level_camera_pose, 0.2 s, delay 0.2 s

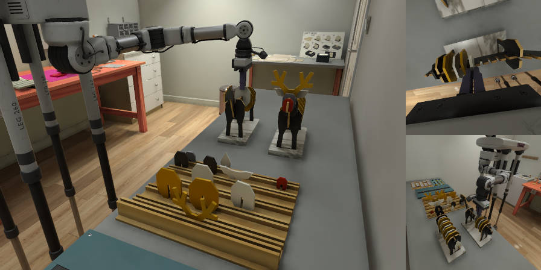R 161 289 1125, 1 100 0, -38 0 -93, 4. Base. Camera 493, -1 41 91, 100 2 0
R540572531501600500462500407004 B500500500

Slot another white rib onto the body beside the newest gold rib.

R540577531501600500462500407000
